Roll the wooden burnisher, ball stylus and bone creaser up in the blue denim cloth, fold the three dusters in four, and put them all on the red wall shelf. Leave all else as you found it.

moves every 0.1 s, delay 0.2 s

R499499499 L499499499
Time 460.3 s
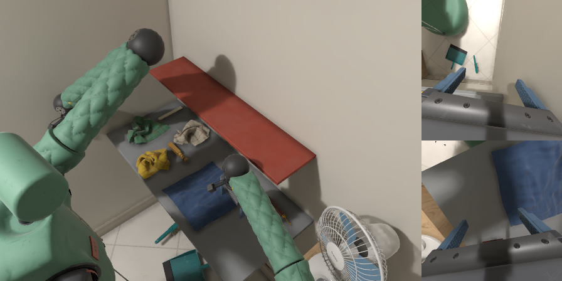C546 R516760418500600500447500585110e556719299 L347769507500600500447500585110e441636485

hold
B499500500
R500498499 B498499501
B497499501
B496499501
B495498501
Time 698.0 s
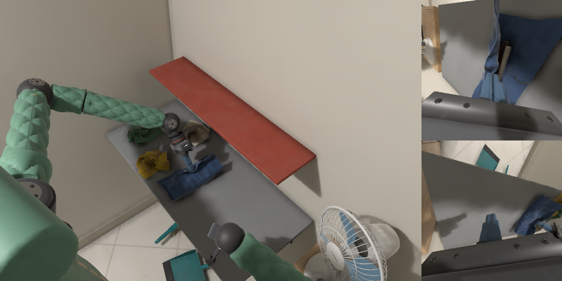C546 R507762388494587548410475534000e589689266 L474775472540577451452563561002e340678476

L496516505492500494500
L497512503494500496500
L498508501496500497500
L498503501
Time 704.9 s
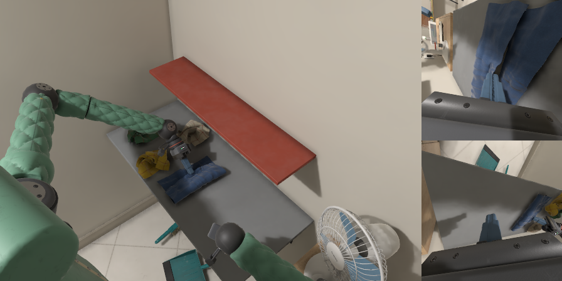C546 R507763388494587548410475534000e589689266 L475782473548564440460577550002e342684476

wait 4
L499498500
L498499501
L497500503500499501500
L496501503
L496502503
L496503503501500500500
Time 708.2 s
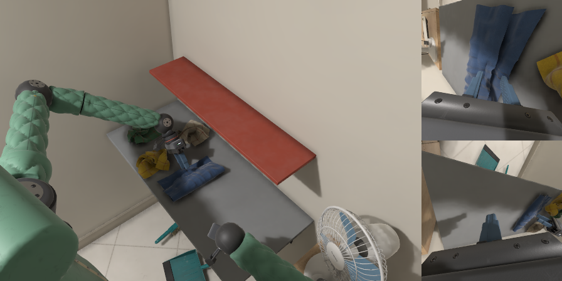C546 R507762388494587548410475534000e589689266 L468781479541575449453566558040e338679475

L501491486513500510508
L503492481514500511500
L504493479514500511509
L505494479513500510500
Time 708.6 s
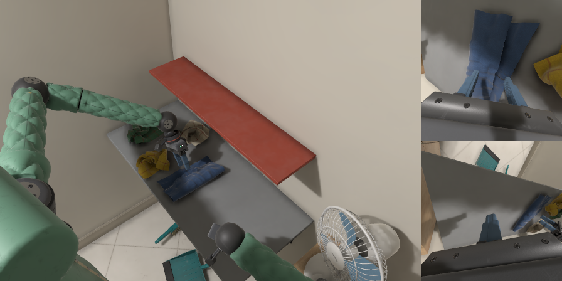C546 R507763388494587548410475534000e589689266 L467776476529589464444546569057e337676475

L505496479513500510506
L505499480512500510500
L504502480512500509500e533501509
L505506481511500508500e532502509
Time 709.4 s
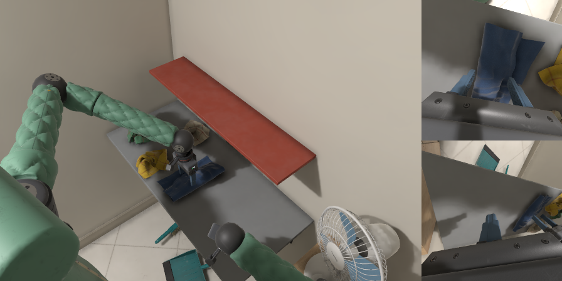C546 R507763388494587548410475534000e589689266 L471777461503600497437504578072e354676480

L500499498501500500500
hold
hold
hold
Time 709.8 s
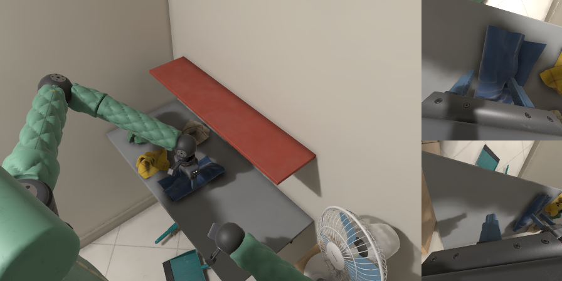C546 R507762388494587548410475534000e589689266 L472779459500600500437500578075e356677481

hold
L499501499
L499503499500500500497
L499509499
L500513499
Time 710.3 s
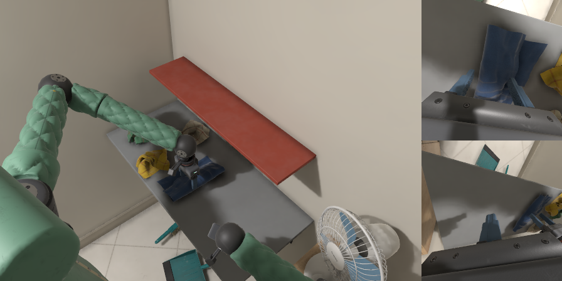C546 R507763388494587548410475534000e589689266 L472779459500600500437500578075e357677481

L500515499
L500515499
L500512499
L499509498
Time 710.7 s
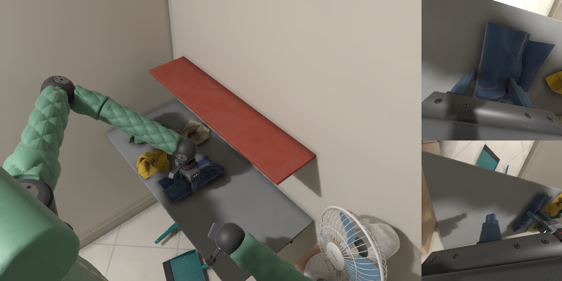C546 R507763388494587548410475534000e589689266 L472785459500600500437500578072e358679481

L499505498
L499502499
hold
hold
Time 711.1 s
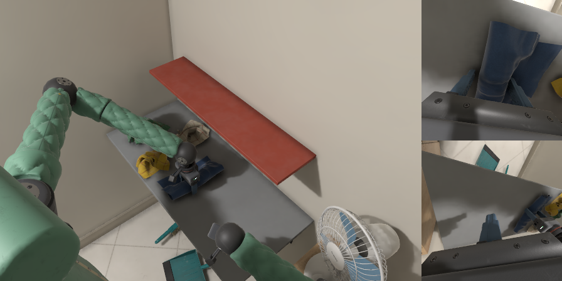C546 R507763388494587548410475534000e589689266 L472789459500600500437500578072e359681481

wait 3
L500499499500500501494
hold
L499498500500500500490
L499498500
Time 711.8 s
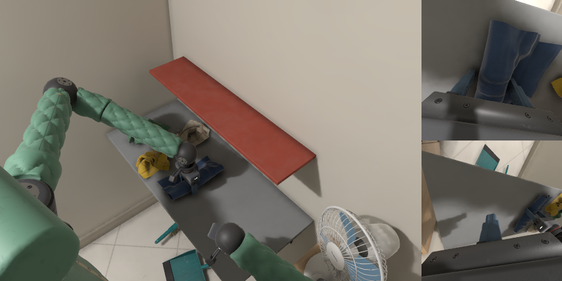C546 R507763388494587548410475534000e589689266 L472789459499600500437500578072e360681481

L499498500501500500496
L499499500
L499499500500500500495
L499499500
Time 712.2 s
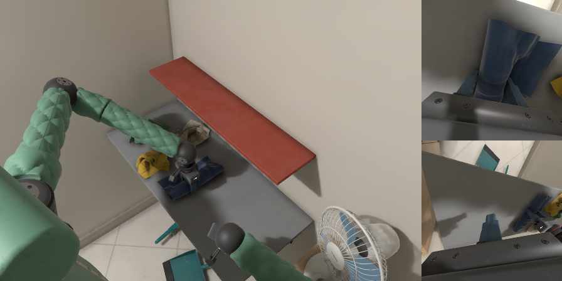C546 R507762388494587548410475534000e589689266 L472789460499600500437499578058e359681481

L499498500
hold
hold
hold
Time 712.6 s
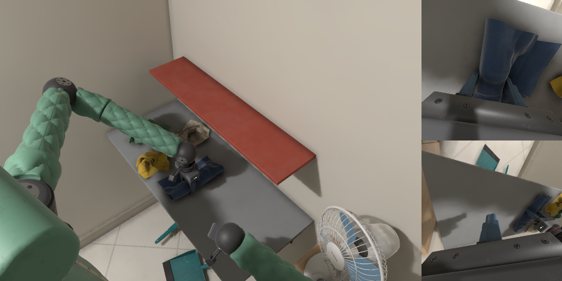C546 R507763388494587548410475534000e589689266 L471789460499600500437500578053e359681481

L500499499500500500490
hold
hold
hold
hold
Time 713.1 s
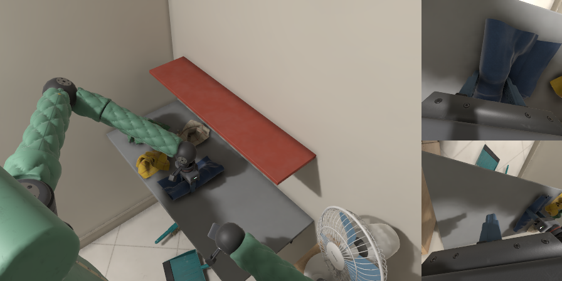C546 R507763388494587548410475534000e589689266 L471790460499600500437500578052e359681481

L499499499
hold
L499499499500501499490
hold
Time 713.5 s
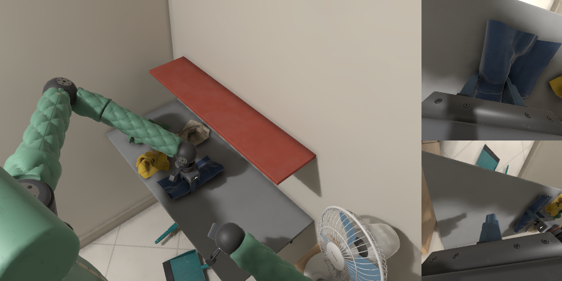C546 R507763388494587548410475534000e589689266 L471789461499600500436499577050e359681481

hold
hold
hold
hold
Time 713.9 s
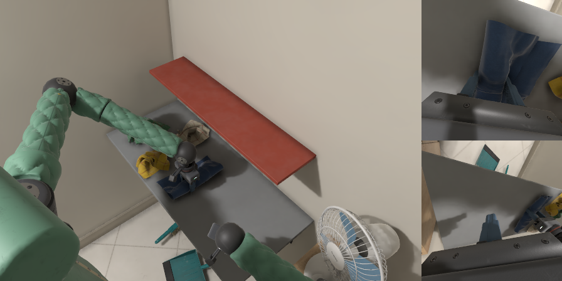C546 R507763388494587548410475534000e589689266 L471790461499600501436499577050e359681481

hold
hold
hold
hold
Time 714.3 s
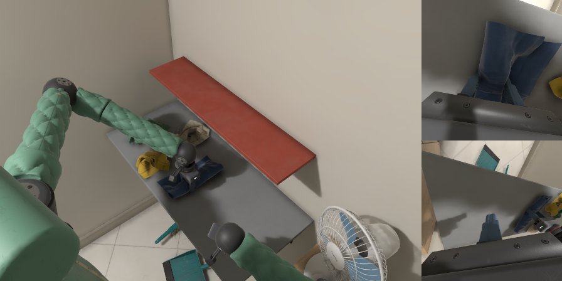C546 R507763388494587548410475534000e589689266 L471790461499600501436499577049e359681481

hold
hold
hold
hold
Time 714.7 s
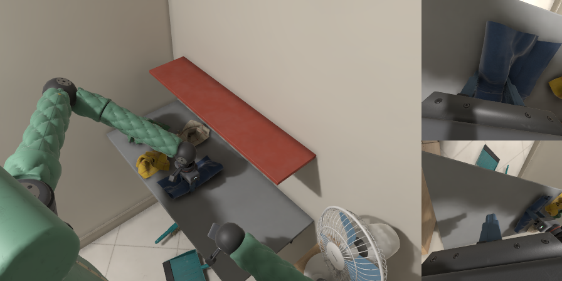C546 R507762388494587548410475534000e589689266 L471790461499600501436499577050e359681481

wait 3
L500498498
L501497497499503500510
L501497497499503499506
L502496496499503499525
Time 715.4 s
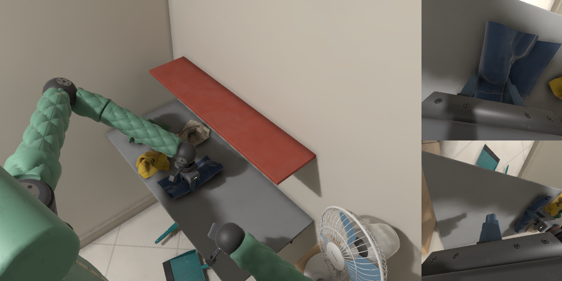C546 R507763388494587548410475534000e589689266 L471790461499600501436499577050e359681481

L501494496499503499500
L501491497
L500486498
L500482499500501500496
